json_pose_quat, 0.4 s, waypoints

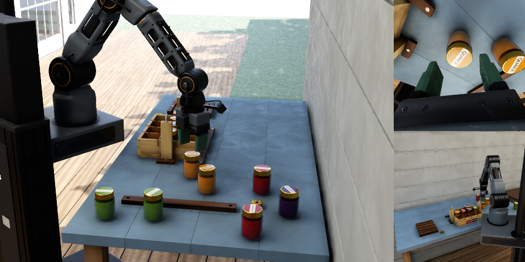R 186 -423 911, 0 0 -100, -7 -100 0, 63. Base. Camera -872 -1470 1492, 67 65 -34, 70 -72 1
{"arm": {"position": [0.186, -0.423, 0.911], "rotation": [0.000, 0.999, -0.033, -0.002], "gripper": 0.063}, "base": [0.000, 0.000, 0.000]}

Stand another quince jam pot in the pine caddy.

{"arm": {"position": [0.186, -0.423, 0.877], "rotation": [0.001, 0.999, -0.032, -0.002]}}
